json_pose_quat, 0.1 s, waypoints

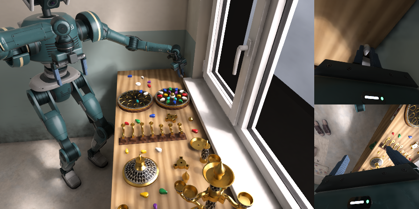R 397 -128 1060, 0 0 -100, 0 100 0, 110. L 370 711 735, 9 26 -96, 31 91 28, 19. Base. Camera 1205 -528 1505, -53 62 -57, 76 65 0
{"right": {"position": [0.397, -0.128, 1.060], "rotation": [0.000, 0.000, -1.000, 0.000], "gripper": 0.110}, "left": {"position": [0.370, 0.711, 0.735], "rotation": [0.021, 0.164, 0.976, 0.139], "gripper": 0.019}, "base": [0.000, 0.000, 0.000]}

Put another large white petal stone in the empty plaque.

{"left": {"position": [0.370, 0.702, 0.751], "rotation": [0.013, 0.209, 0.968, 0.138], "gripper": 0.011}, "base": [0.000, -0.001, 0.001]}
